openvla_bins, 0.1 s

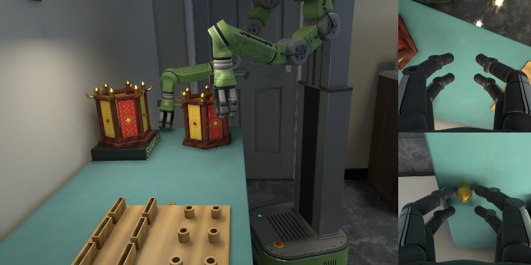R -169 -29 1544, -11 94 33, -11 31 -94, 31, tips 18 -24 146, 18 24 147, -18 24 146, -18 -24 147. L 88 -67 1030, 6 95 31, 20 30 -93, 32, tips 18 24 146, 18 -24 146, -18 -25 147, -18 24 147. Base. Camera 455, -6 -95 -31

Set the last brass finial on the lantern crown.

128 128 128 128 128 128 63 128 128 128 128 128 128 128 128 128 128 128 128 128 128 128 128 128 128 65 128 128 128 128 128 128 128 128 128 128 128 128 128 128 128
